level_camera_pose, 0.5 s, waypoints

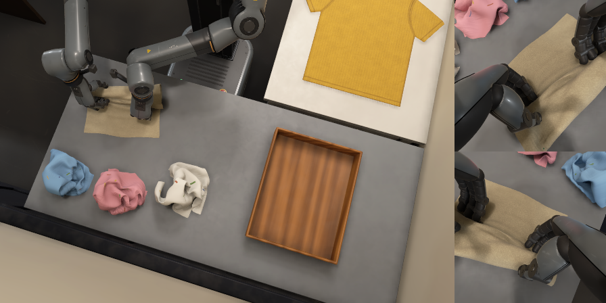R -437 1125 441, 31 86 41, -15 47 -87, 35, tips 17 21 124, 26 72 125, 6 72 125, -15 70 121. L -301 1131 409, -3 88 48, 23 -46 86, 22, tips 17 -24 123, 25 -63 124, 6 -61 125, -14 -65 121. Base. Camera 1165, 0 98 20, 100 0 0
R391781360531586541485547413035t500500500i500500500m500500500r500500500 L425783352497588548523454586022t500500500i500500500m500500500r500500500 B500500500

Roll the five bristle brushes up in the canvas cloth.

R391781360531586541485547413033t500502499m500501500r500501500 L425783352497588548523454586021t500499500i500501500m500501500
